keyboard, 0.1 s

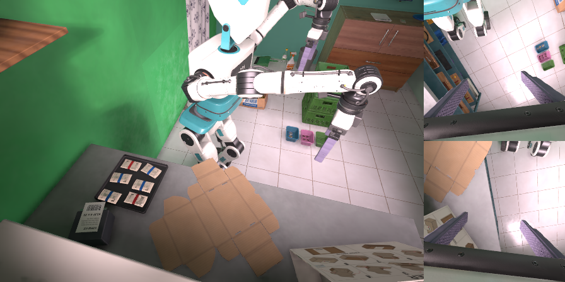R 402 566 481, 0 100 0, 55 0 84, 128. L 466 531 978, 0 100 0, 55 0 84, 128. Base. Camera 878, 1 75 66, 100 -2 0

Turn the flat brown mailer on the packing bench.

B 28 0 0.0
